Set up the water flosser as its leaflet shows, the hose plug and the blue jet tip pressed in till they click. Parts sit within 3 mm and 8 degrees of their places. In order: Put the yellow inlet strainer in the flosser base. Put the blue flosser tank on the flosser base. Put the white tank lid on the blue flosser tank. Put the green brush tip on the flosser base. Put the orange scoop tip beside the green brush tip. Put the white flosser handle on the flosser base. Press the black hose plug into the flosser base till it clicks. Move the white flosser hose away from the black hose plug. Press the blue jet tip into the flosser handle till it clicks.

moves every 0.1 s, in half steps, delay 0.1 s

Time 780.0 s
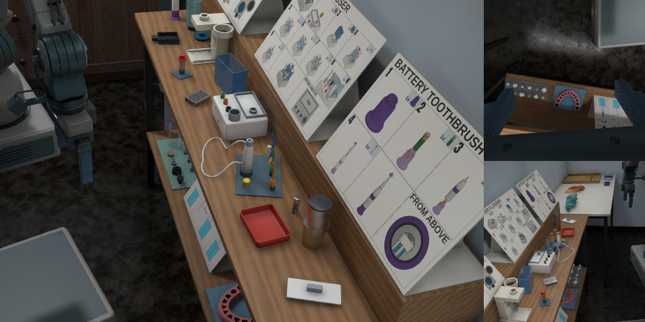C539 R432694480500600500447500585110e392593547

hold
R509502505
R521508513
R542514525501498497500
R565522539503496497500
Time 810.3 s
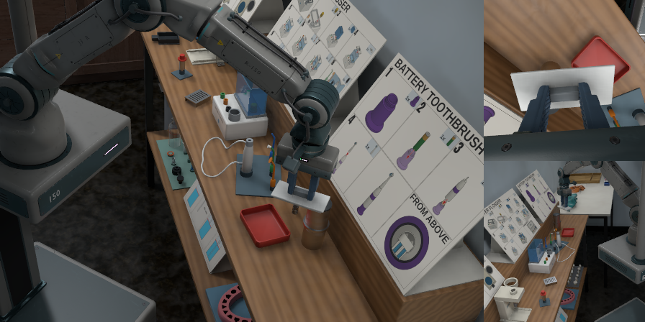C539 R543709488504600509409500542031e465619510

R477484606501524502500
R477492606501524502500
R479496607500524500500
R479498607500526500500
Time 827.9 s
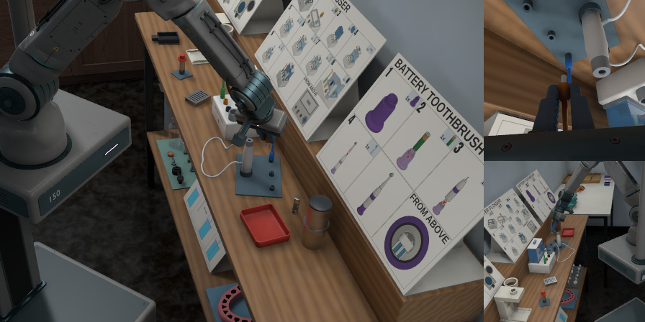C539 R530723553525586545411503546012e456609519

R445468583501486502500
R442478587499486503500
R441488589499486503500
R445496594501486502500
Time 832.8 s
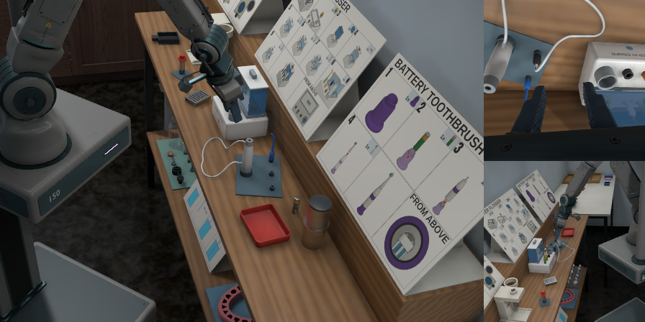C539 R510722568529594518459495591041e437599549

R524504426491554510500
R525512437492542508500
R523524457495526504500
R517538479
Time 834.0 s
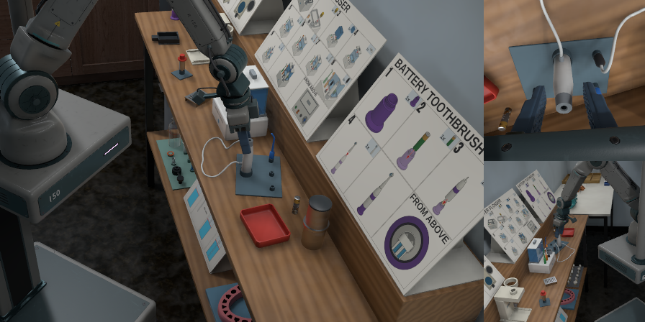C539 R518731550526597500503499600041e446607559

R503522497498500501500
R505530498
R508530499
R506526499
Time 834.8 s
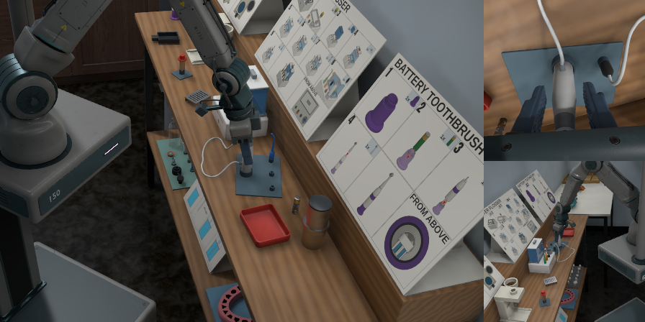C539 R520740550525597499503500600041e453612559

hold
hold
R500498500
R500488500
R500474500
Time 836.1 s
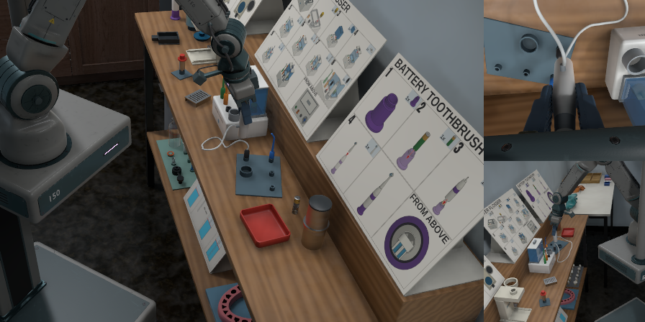C539 R517720567524597509465500594024e438602559

R477488593500452500500
R483498575502466499500
R489508549502480499500
R494512527502490499500
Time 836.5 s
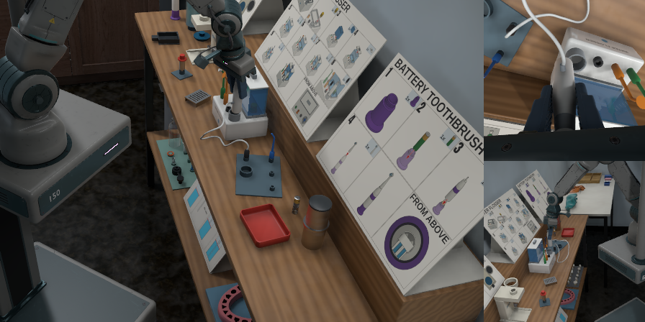C539 R512716587519597516434500575024e436601560

R498510510
hold
R499500498
hold
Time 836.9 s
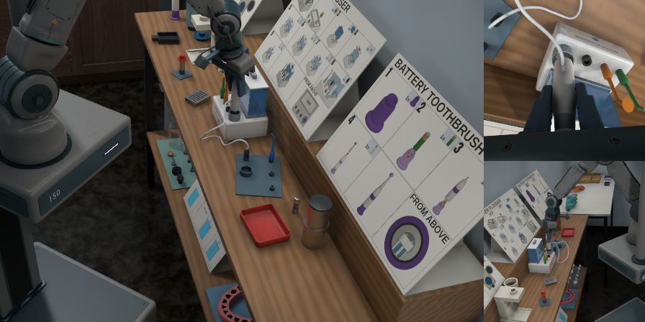C539 R512718590519597518431500572024e437602561

hold
R502504499498500501500
R502508499
R501510502498500501500
R500508500
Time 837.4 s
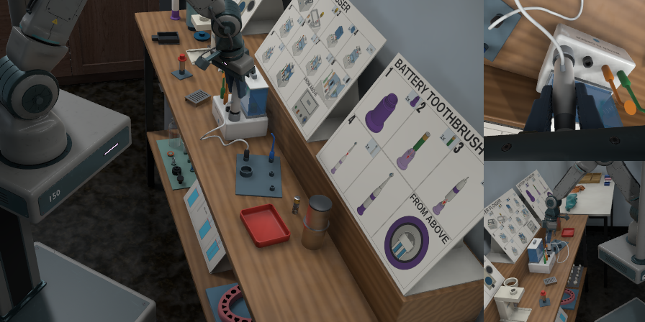C539 R512719590518597517431500572024e438603561

R500508500
R499510498
R499510498
R500512500
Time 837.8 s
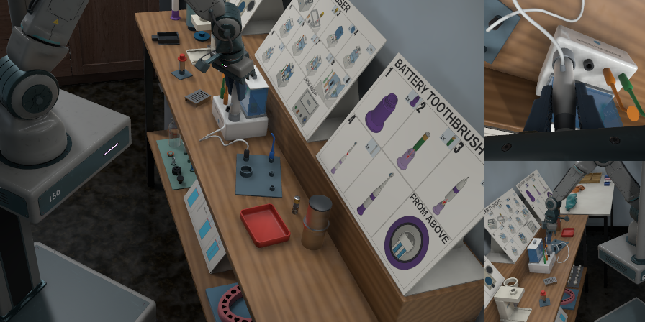C539 R512721590518597517431500572024e439604562

R500514500
R500514500
R500512500
R500512500
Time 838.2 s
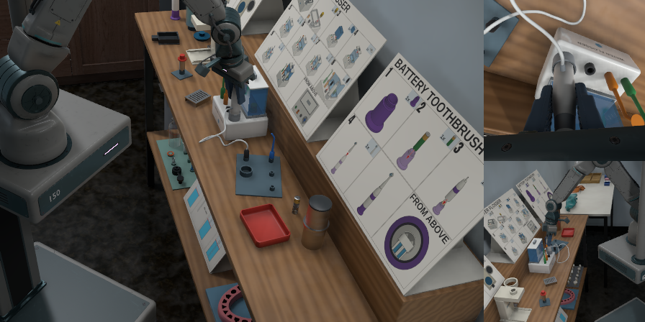C539 R512724590518597517431501572024e440605563

R500510500
hold
hold
R500500500500500500513
hold
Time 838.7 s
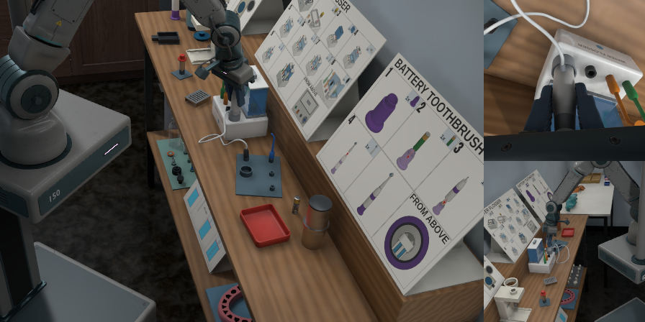C539 R512726590518597517431501572024e441606563

hold
hold
R497498499
R492492491
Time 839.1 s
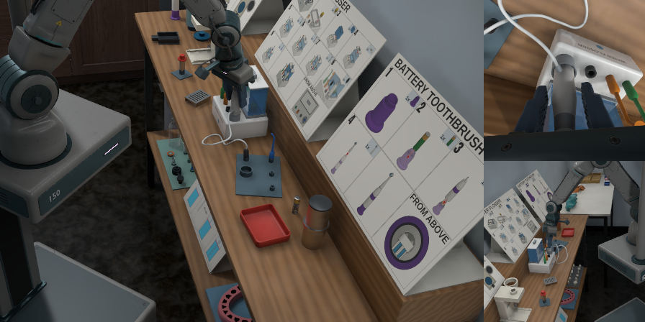C539 R512726590518597517431501572037e442606563

R484486483
R474480474
R469476468500502500500
R478476464502508499500
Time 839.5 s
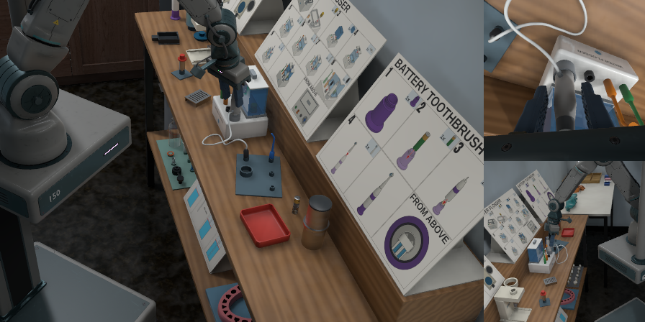C539 R509723587518597517431501572037e438603560

R491482460502518495500
R511494456504534489500e479490496
R526502454505548487500
R536508454506558484500
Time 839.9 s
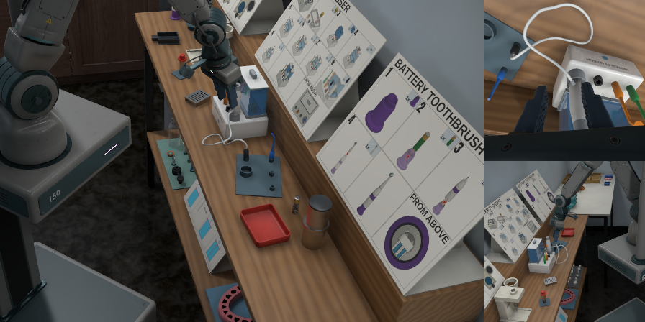C539 R507720579525596516442502581037e433599556

R539514455507562482500
R540520456507562482500
R539524459505560482500
R535532465504550485500
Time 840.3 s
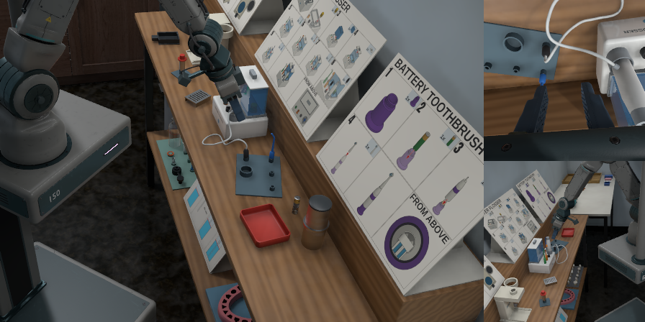C539 R514722569541591505482502598037e434601561

R526538475503538488500
R515548485501522493500
R505552496
R500544500
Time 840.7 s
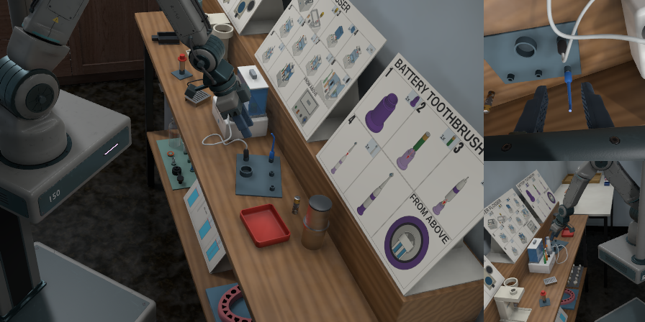C539 R520731563549587494511500599037e440607568

R500530500
R498514501
hold
hold
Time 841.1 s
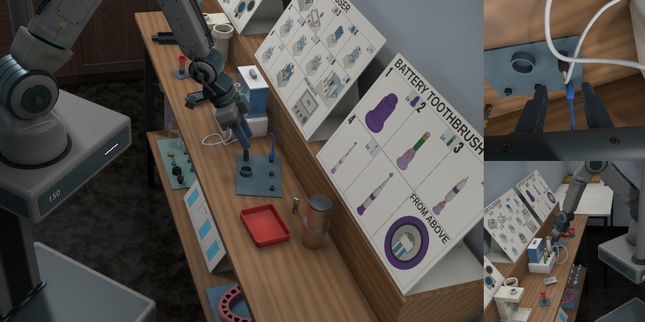C539 R520738563549587494512501599037e446610566

R500500500
hold
R498502501498500495500
R496504502496500491500
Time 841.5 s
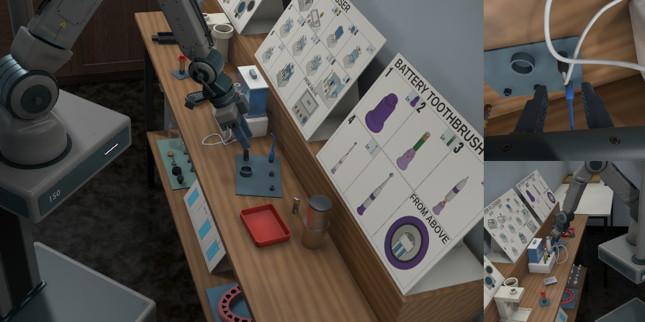C539 R520738563549587494511501599037e446610566

R496510502496500491500
R498518501497500493500
R502530499498500495500
R505536498
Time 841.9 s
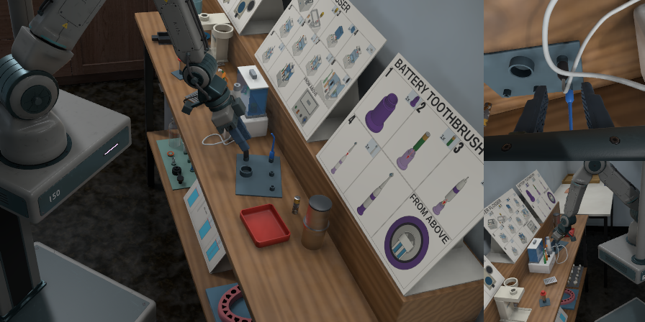C539 R519741564555583491511503599037e448611567

R508534499
R506526499
R502516499
R502506499
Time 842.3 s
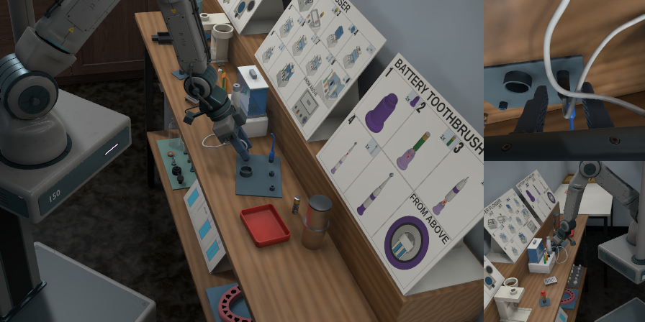C539 R521747563555583491511503599037e454616567

hold
hold
R500500500500500500463
hold
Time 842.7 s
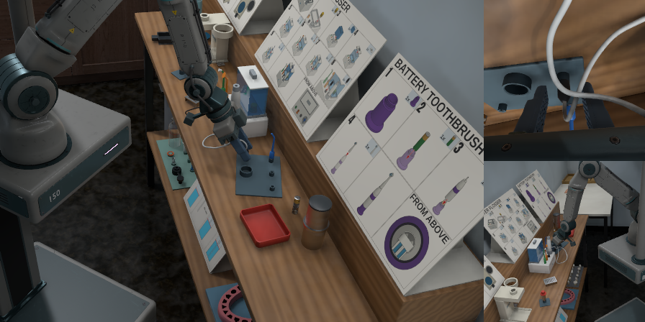C539 R521748563555583491511503599037e455617566

hold
hold
R500498500
R498490501
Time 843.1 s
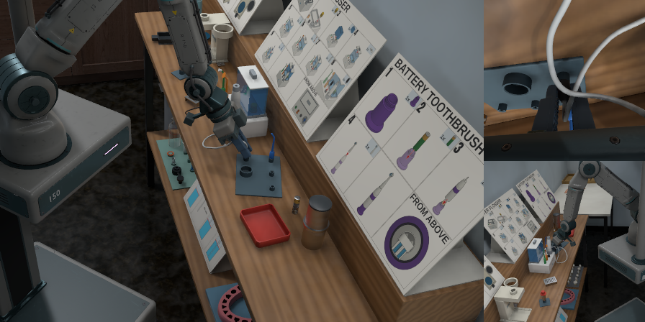C539 R521748563555583491511503599013e455617566

R497476499
R493456499500498500500
R486440497500494500500
R474432496499490503500
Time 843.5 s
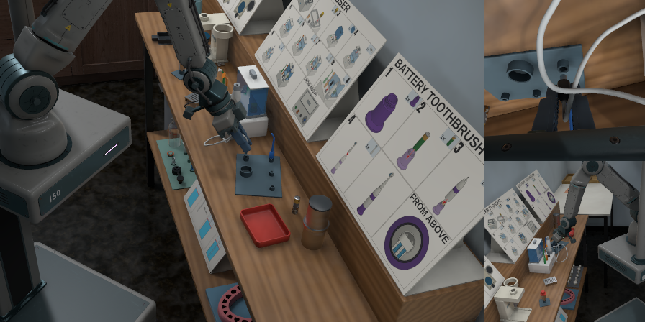C539 R520741563555583492510503599013e451613566

R464430498499490503500
R456438504501490502500
R451450513501488502500
R457466527502486504500
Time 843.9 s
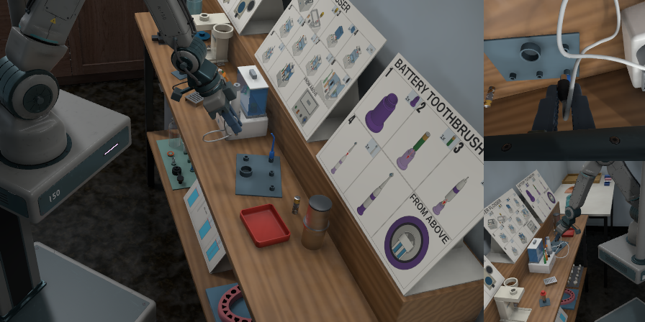C539 R512727564555584497502503600013e437603562

R465478546502484504500
R466488567502480504500
R462492582501476506500
R465498590502474505500
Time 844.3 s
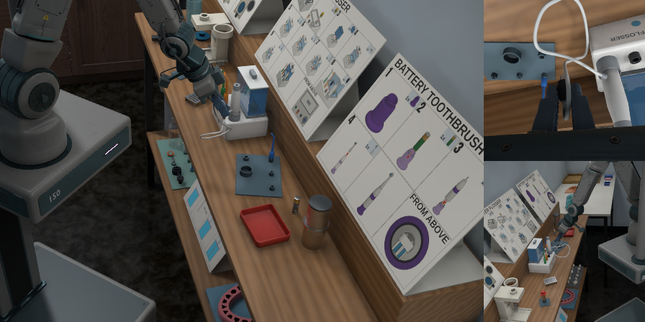C539 R504723575552585504489502599013e427598561

R478504588502474505500
R500510574502480504500
R516512563501486502500
R530518548
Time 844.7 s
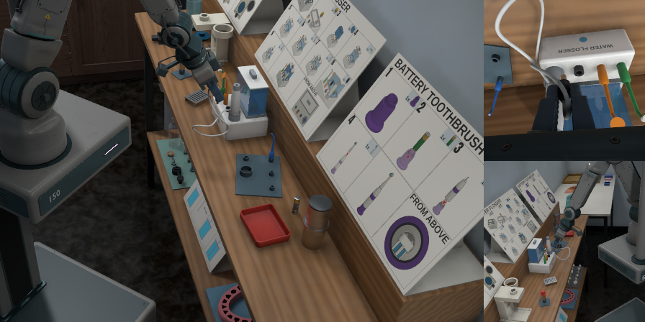C539 R501724593548587513473500596013e425600566

R536524532
R529524520
R518520507
R507510501
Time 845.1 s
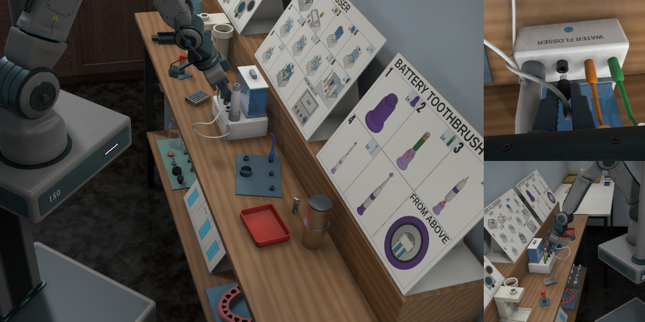C539 R508729599547587514471500596013e431605572

hold
hold
hold
hold
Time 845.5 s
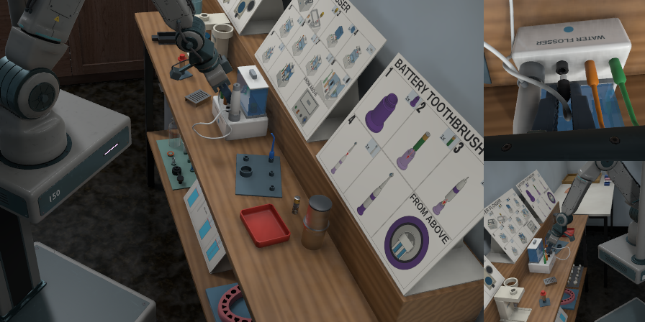C539 R508730599548587514471500596013e433606572

hold
R502504499499500503500
R502508499498500505500
R500510500
R500508500
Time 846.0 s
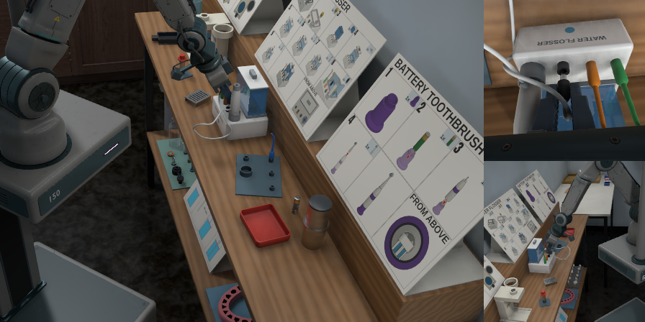C539 R509731599546588514471500596013e434606573

R499508498
R500508500
R500510500
R500510500
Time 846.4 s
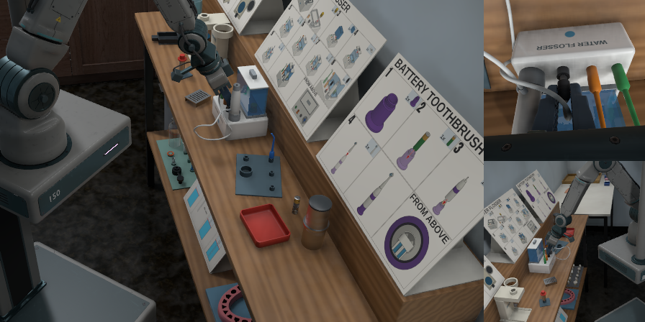C539 R509732599546588514471500596013e435607573

hold
hold
hold
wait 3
R500504500
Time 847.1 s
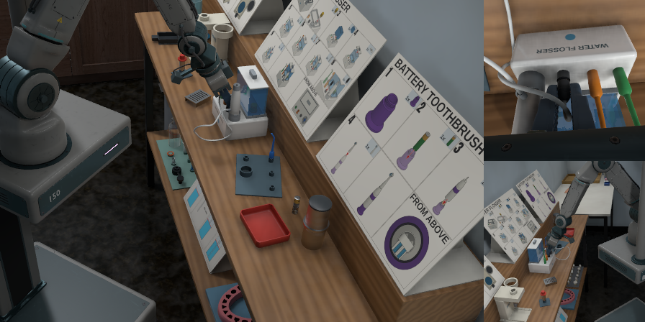C539 R509734599545588514471500596013e436608573

R500508500
R500512500
R500518500
R500522500
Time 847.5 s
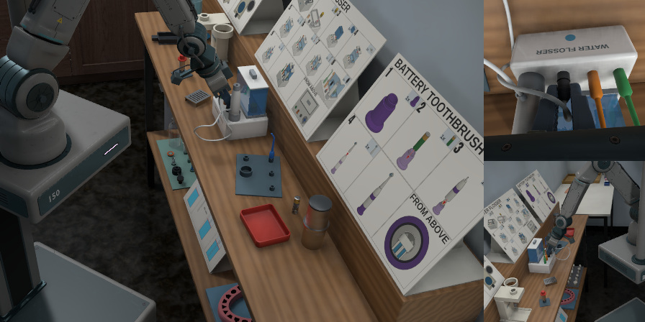C539 R509734599546588514471500596013e437608573

R500526500
hold
hold
R500516500
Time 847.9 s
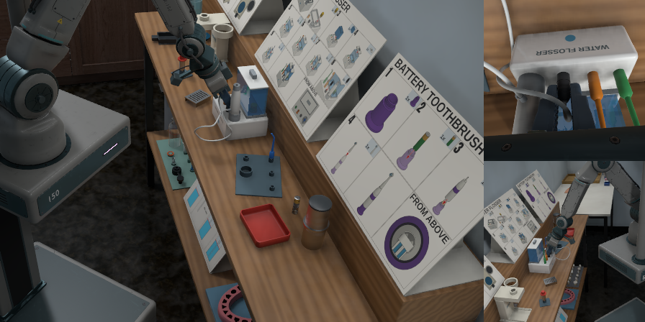C539 R509734599547587514471500596013e438608572

R500508500
R500502500
R500496500
R500494500
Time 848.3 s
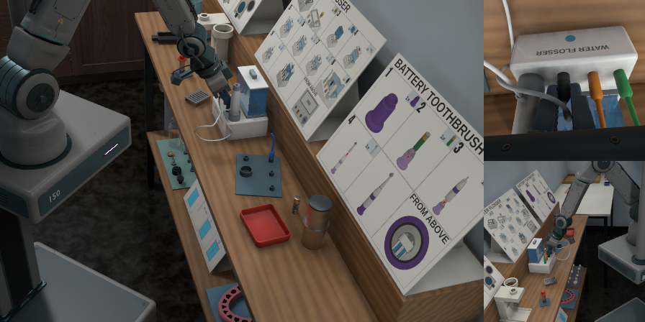C539 R509734599546588514471500596013e437608572

hold
hold
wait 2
R500498500500500500510
R499498498500500500507
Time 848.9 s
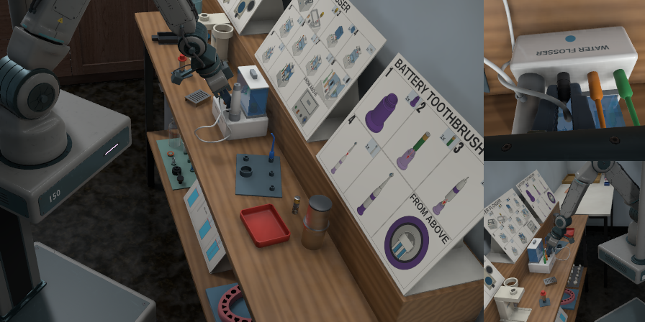C539 R509734599545588514471500596013e437608573

R487494495
R474488492
R459476485
R453468477499500503500
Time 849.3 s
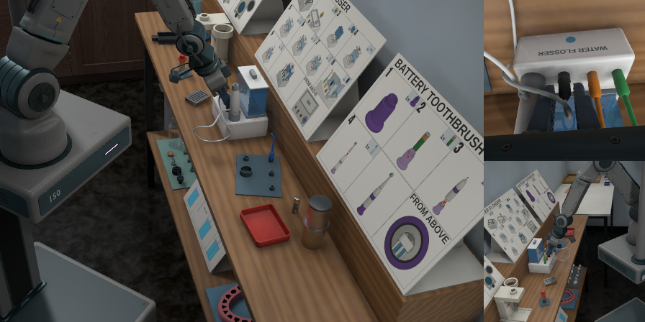C539 R506733598545588514471500596020e434606572

R461466465498500505500
R477470451498502510500
R508476433497502512503
R535484419496504515505e514496477
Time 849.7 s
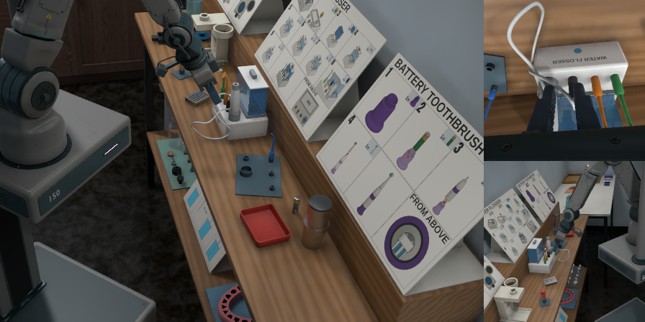C539 R499726591542590513472500596020e425600567

R559494415494504520500
R572502420493504523500
R583514425492504521500
R586522432494504520500
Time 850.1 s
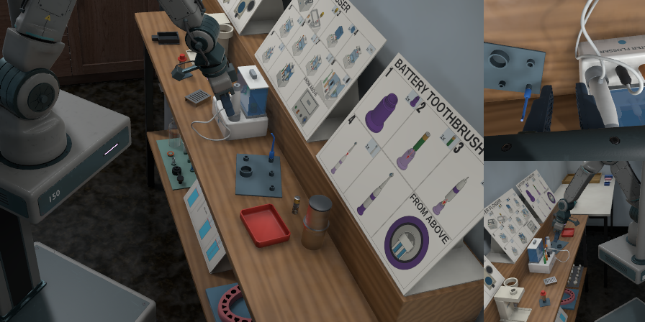C539 R509724574530595508474500597025e432602564

R582532449496502517500
R578538464497502512503e581560515
R564544483496502506500
R548546501
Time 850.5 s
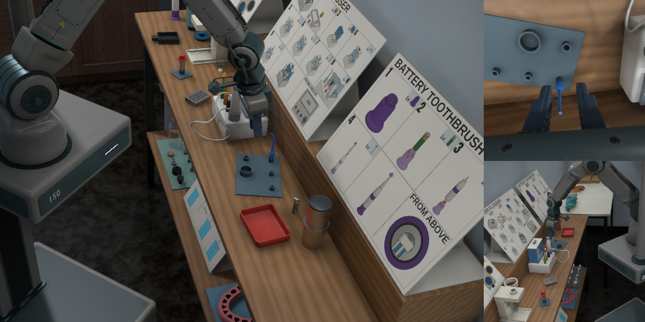C539 R526730562517598505476499597028e450613566

R532538508500500500500
R521526504
R510512502
hold
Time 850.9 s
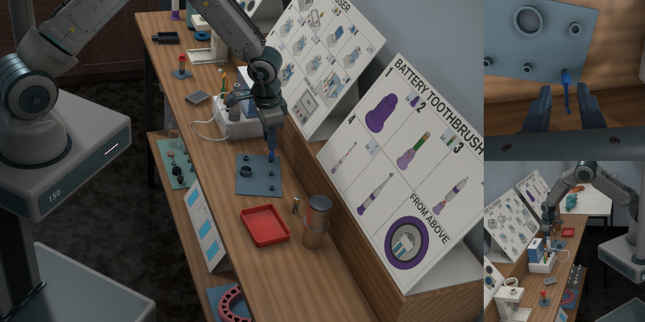C539 R534739562516599504476500597028e459621568

hold
hold
R503510503
R503520503
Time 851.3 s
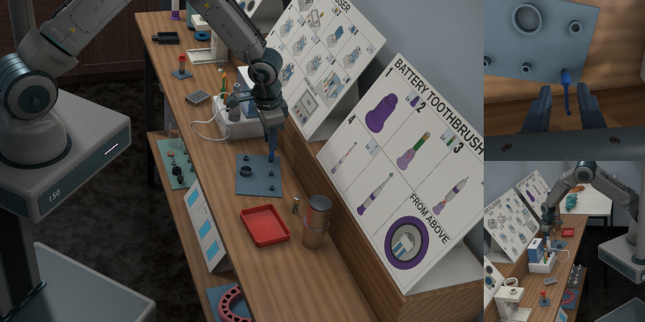C539 R535739563516599504476500597028e459622568

R505530502
R505532502
R503528503
R503522501
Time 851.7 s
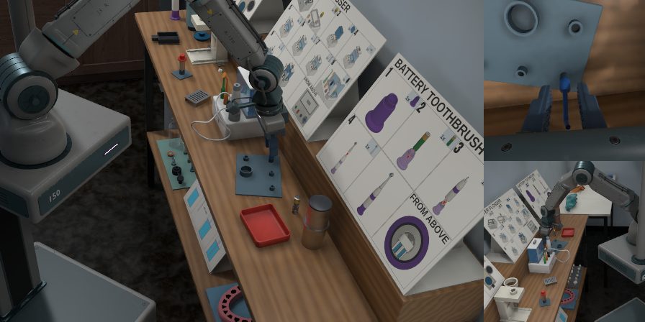C539 R536745563516599504477500597028e462625568

R502512499
R502506499
hold
hold
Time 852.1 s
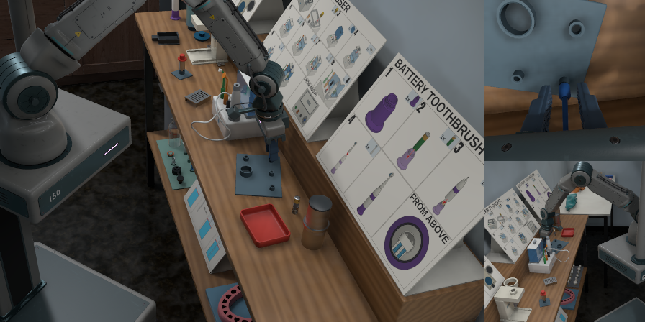C539 R536748563516599504477500597028e464627568

R500498500500500500472
hold
hold
hold
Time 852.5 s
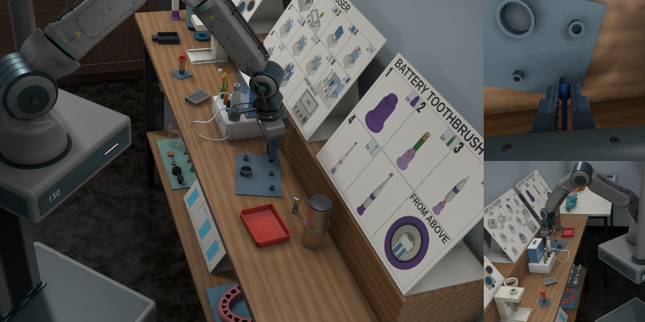C539 R536748563516599504477500597012e464627568

hold
R498490501
R498476501
R498458501
R495442504500498500500
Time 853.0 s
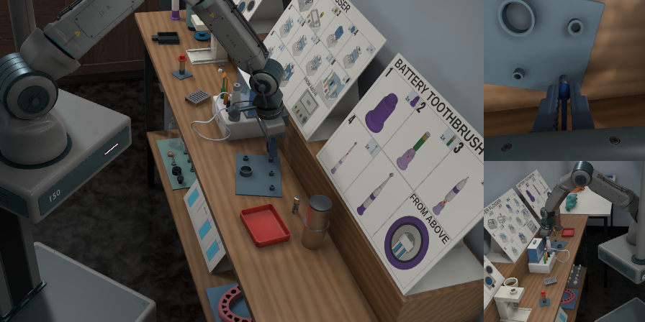C539 R536745564516599504477500597012e463626568

R486426513500494500500e457460501
R475412524500488500500e444452503
R464410533500486500500e439448500
R457414541501486502500e436450499
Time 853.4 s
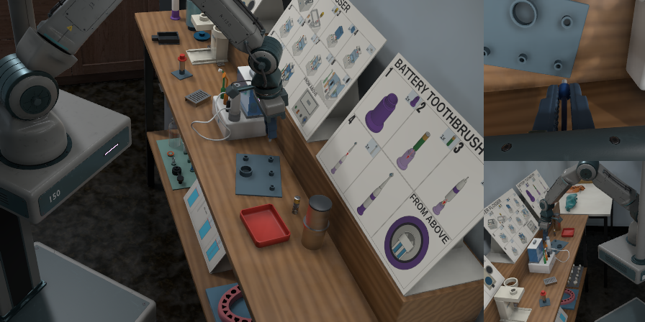C539 R533730566516599505472500596012e454617568

R451422548499484503500
R447428554499484503500
R446436556500484500500
R444446557500486500500
